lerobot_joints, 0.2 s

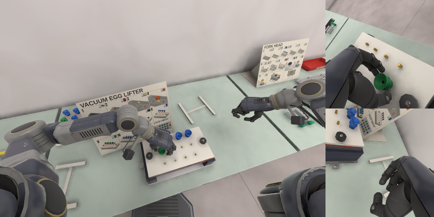R joints 85 75 -82 89 108 -80 -65, 421 -363 193, 1 0 -100, 42 91 1, 7, tips 17 30 107, 18 63 108, 7 43 74, -10 40 66, -21 39 59. L joints 42 64 -99 117 79 -61 -27, 294 2 135, 0 0 -100, 17 99 0, 40, tips 15 -19 124, 23 -74 126, 7 -74 126, -10 -41 60, -22 -40 54. Torso joints 669. Base. Head 0 52. Camera 108 -1 673, 61 0 -79, 0 -100 0
{"right_j1.pos": 85.1, "right_j2.pos": 74.8, "right_j3.pos": -82.4, "right_j4.pos": 88.8, "right_j5.pos": 107.7, "right_j6.pos": -79.5, "right_j7.pos": -64.5, "right_grip.pos": 8, "right_thumb_x.pos": 17.2, "right_thumb_y.pos": 30.5, "right_thumb_z.pos": 106.7, "right_index_x.pos": 17.7, "right_index_y.pos": 62.7, "right_index_z.pos": 108.2, "right_middle_x.pos": 6.6, "right_middle_y.pos": 43.2, "right_middle_z.pos": 73.8, "right_ring_x.pos": -9.6, "right_ring_y.pos": 40.4, "right_ring_z.pos": 65.8, "right_little_x.pos": -21.5, "right_little_y.pos": 39.1, "right_little_z.pos": 59.2, "left_j1.pos": 41.8, "left_j2.pos": 64.1, "left_j3.pos": -98.7, "left_j4.pos": 116.7, "left_j5.pos": 79.0, "left_j6.pos": -60.8, "left_j7.pos": -27.4, "left_grip.pos": 42, "left_thumb_x.pos": 15.3, "left_thumb_y.pos": -18.8, "left_thumb_z.pos": 124.5, "left_index_x.pos": 23.4, "left_index_y.pos": -74.2, "left_index_z.pos": 125.7, "left_middle_x.pos": 6.6, "left_middle_y.pos": -74.0, "left_middle_z.pos": 125.9, "left_ring_x.pos": -10.2, "left_ring_y.pos": -41.3, "left_ring_z.pos": 59.9, "left_little_x.pos": -21.9, "left_little_y.pos": -40.0, "left_little_z.pos": 54.4, "t1.pos": 669.4, "forward.pos": 0.0, "left.pos": 0.0, "turn_left.pos": 0.0, "pan.pos": 0.0, "tilt.pos": 52.1}

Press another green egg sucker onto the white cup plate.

{"right_j1.pos": 85.1, "right_j2.pos": 74.8, "right_j3.pos": -82.4, "right_j4.pos": 88.8, "right_j5.pos": 107.7, "right_j6.pos": -79.5, "right_j7.pos": -64.5, "right_grip.pos": 8, "right_thumb_x.pos": 17.3, "right_thumb_y.pos": 30.4, "right_thumb_z.pos": 106.7, "right_index_x.pos": 17.7, "right_index_y.pos": 62.9, "right_index_z.pos": 107.9, "right_middle_x.pos": 6.6, "right_middle_y.pos": 43.4, "right_middle_z.pos": 73.3, "right_ring_x.pos": -9.7, "right_ring_y.pos": 40.4, "right_ring_z.pos": 65.6, "right_little_x.pos": -21.4, "right_little_y.pos": 39.3, "right_little_z.pos": 59.4, "left_j1.pos": 41.7, "left_j2.pos": 64.3, "left_j3.pos": -98.2, "left_j4.pos": 116.8, "left_j5.pos": 79.3, "left_j6.pos": -61.1, "left_j7.pos": -27.2, "left_grip.pos": 42, "left_thumb_x.pos": 15.1, "left_thumb_y.pos": -18.7, "left_thumb_z.pos": 124.5, "left_index_x.pos": 23.3, "left_index_y.pos": -74.6, "left_index_z.pos": 125.7, "left_middle_x.pos": 6.6, "left_middle_y.pos": -74.4, "left_middle_z.pos": 125.9, "left_ring_x.pos": -10.2, "left_ring_y.pos": -41.3, "left_ring_z.pos": 63.9, "left_little_x.pos": -21.9, "left_little_y.pos": -40.0, "left_little_z.pos": 57.4, "t1.pos": 669.4, "forward.pos": -0.2, "left.pos": 0.0, "turn_left.pos": 0.0, "pan.pos": -0.1, "tilt.pos": 52.0}
